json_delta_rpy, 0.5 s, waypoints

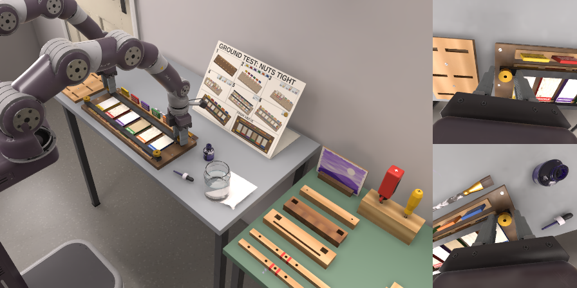R 552 -189 879, 0 0 -100, -26 -97 0, 40. L 556 260 879, 0 0 -100, -12 -99 0, 43. Base. Camera -142 -1007 1828, 54 50 -68, 69 -72 2

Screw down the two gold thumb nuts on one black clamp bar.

{"right": {"position": {"x": 0.6, "y": 0.1, "z": -0.3}, "rotation": {"roll": 0.0, "pitch": 0.1, "yaw": -14.4}, "grip": 0.00}, "left": {"position": {"x": 0.6, "y": -0.3, "z": -0.3}, "rotation": {"roll": 0.0, "pitch": 0.1, "yaw": -14.4}, "grip": 0.00}}
